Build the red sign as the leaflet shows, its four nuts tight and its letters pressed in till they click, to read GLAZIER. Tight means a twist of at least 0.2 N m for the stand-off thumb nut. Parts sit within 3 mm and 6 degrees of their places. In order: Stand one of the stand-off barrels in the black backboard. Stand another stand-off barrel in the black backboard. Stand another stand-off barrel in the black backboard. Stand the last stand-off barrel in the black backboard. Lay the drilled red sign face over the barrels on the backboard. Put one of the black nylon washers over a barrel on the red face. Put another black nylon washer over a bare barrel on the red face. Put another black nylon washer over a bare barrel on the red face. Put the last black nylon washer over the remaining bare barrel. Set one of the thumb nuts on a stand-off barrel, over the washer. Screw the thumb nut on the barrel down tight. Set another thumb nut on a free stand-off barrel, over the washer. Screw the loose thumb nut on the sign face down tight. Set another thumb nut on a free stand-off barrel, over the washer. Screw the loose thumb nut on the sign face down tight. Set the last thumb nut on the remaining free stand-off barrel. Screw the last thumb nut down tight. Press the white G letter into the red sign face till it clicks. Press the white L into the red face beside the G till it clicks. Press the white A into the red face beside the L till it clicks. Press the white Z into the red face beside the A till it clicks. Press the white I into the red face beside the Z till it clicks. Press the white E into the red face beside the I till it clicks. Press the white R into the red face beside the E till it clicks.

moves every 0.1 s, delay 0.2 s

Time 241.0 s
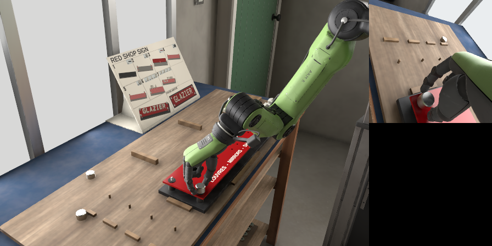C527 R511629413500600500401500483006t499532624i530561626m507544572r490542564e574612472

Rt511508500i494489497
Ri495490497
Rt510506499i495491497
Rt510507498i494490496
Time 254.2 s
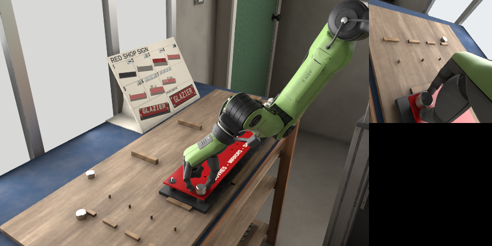C527 R511629413500600500401500483015t513525624i517567625m507544572r490542564e574612472

Rt490508500i510493500
Rt497509500i503492500
Rt505511499i496489498
Rt509512498i493487496
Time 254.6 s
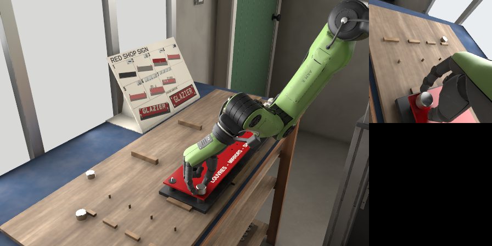C527 R511629413500600500401500483004t500533624i530560625m507544572r490542564e574612472

Rt510507500i494490497
Rt509504500
Rt509504499i495491496
Rt509505498i494491496
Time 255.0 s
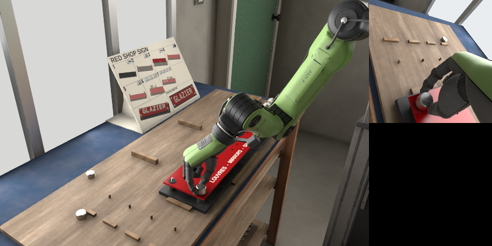C527 R511629413500600500401500483000t505537624i527559626m507544572r490542564e574612472

Rt510506498i494490496
Rt510507497i494490496
Rt510508497i495490496
Rt510509496i496490496
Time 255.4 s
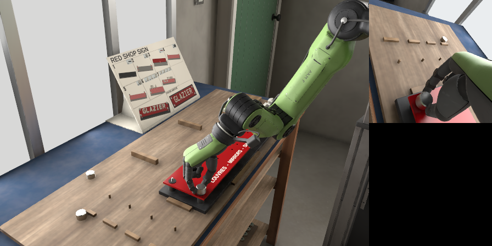C527 R511629413500600500401500483004t508534624i522560626m507544572r490542564e574612472

Rt510510497
Rt505497500i498503500
Rt503495500i498507500
Rt503494500i499507500
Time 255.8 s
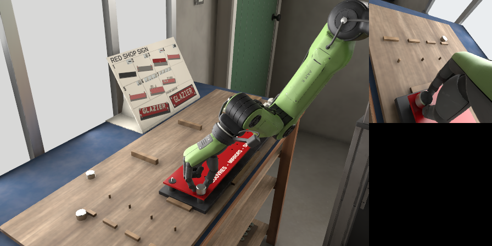C527 R511629413500600500401500483006t512531624i516560625m507544572r490542564e574612472

Rt498496500i502505500
Rt492500500i509501500
Rt487504500i513496500
Rt487507500i512493500
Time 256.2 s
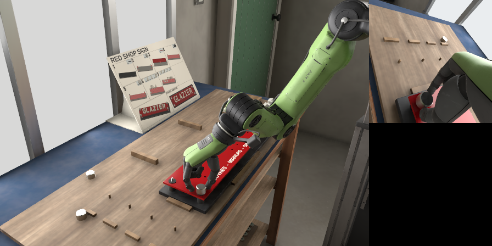C527 R511629413500600500401500483015t511525624i519567625m507544572r490542564e574612472

Rt494508500i506492500
Rt502510500i498491499
Rt509512499i494488497
Rt509512498i493487496
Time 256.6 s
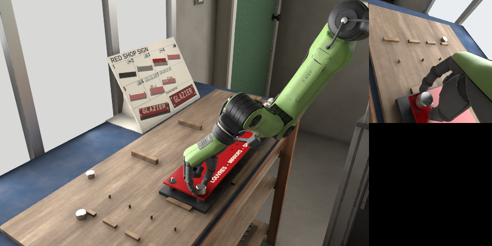C527 R511629413500600500401500483004t500533624i530560625m507544572r490542564e574612472

Rt509505499i495490497
Ri495491497
Rt510504499i494491496
Rt510505498i494491496
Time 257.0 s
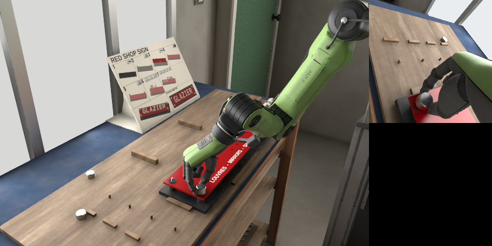C527 R511629413500600500401500483000t504538624i527558626m507544572r490542564e574612472

Rt510506498i494491496
Rt510508497i495490496
Rt510509497i495490496
Rt510510497
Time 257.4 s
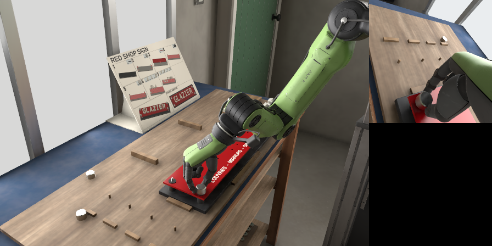C527 R511629413500600500401500483004t509533624i520560625m507544572r490542564e574612472

hold
Rt504496500i499505500
Rt503493500i499508501
Rt501494500i501507501
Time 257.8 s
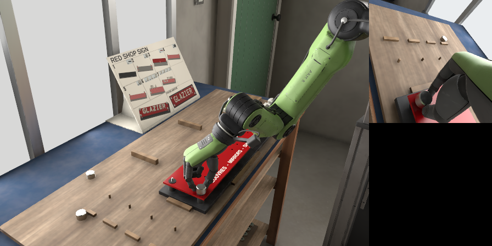C527 R511629413500600500401500483006t512532624i516560625m507544572r490542564e574612472

Rt495497500i506503500
Rt489502500i512498500
Rt486506500i513494500
Rt491508500i509493500
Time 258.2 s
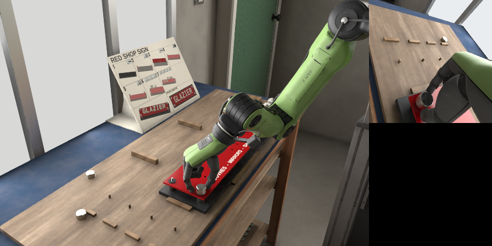C527 R511629413500600500401500483015t509526624i522566625m507544572r490542564e574612472

Rt499509500i501492499
R500500500t507512499i495489497
Rt510512498i493487496
Rt509506499i494490497
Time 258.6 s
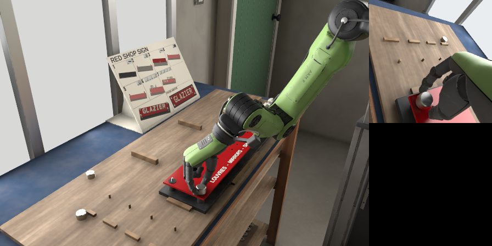C527 R511629413500600500401500483002t501534624i530559625m507544572r490542564e574612472

Rt509504499
Ri495491496
Rt509506498i494491496
Rt509506498
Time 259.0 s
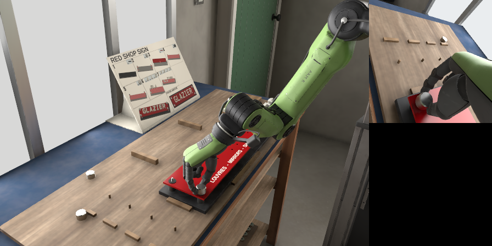C527 R511629413500600500401500483000t506536624i527559626m507544572r490542564e574612472

Rt510507497i494491496
Rt510509497i495490496
Rt510510497
Ri498490497
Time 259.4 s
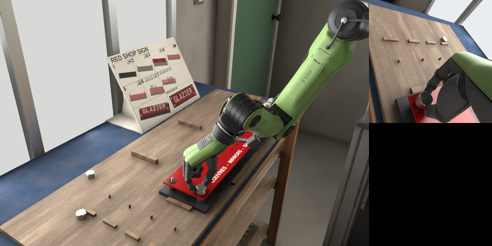C527 R511629413500600500401500483005t510533624i519560625m507544572r490542564e574612472

Rt504497500i498504500
Rt503494500i499507501
Rt502494500i500507501
Rt497496500i504505500
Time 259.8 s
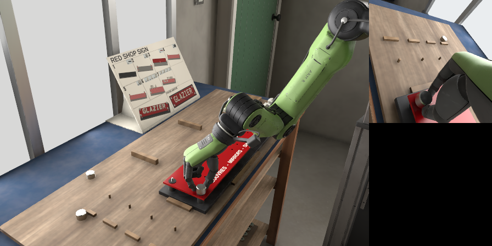C527 R511629413500600500401500483010t513529624i515563625m507544572r490542564e574612472

Rt491501500i510500500
Rt487505500i513495500
Rt488507500i511493500
Rt495508500i504492499
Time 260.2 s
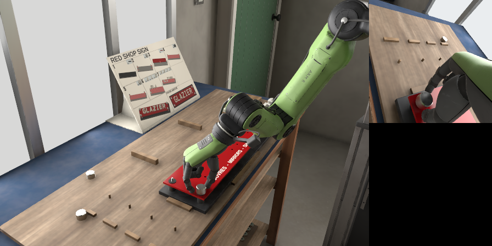C527 R511629413500600500401500483013t506527624i525565626m507544572r490542564e574612472

Rt504510499i497490498
Rt510513499i494488497
Rt511508499i494489497
Ri495491497
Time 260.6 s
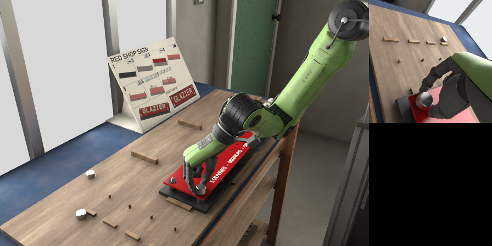C527 R511629413500600500401500483000t503537624i529558625m507544572r490542564e574612472

Rt509505499i495491497
Rt509505498i494491496
Rt510506498i494491496
Rt510507497i494491495
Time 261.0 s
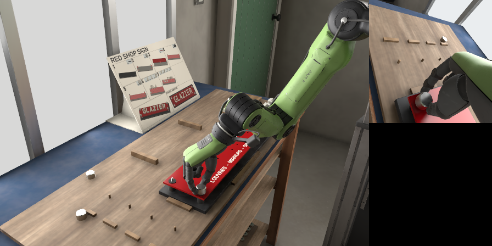C527 R511629413500600500401500483000t506536624i526559626m507544572r490542564e574612472

Rt510508497i495490496
Rt510509497i496490497
Ri497490497
Rt505497500i497503500
